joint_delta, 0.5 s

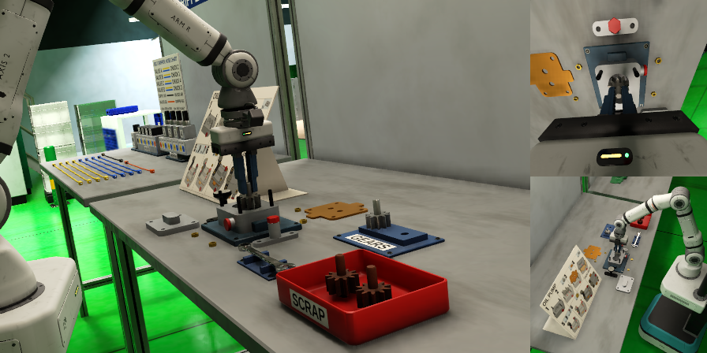R joints -19 21 111 7 48 -92, 508 173 90, -2 9 -100, -97 -26 -1, 11. Torso joints 442. Camera 355 -971 301, 16 97 -17, 97 -18 -13

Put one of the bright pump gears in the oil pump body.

R499502502490497507489
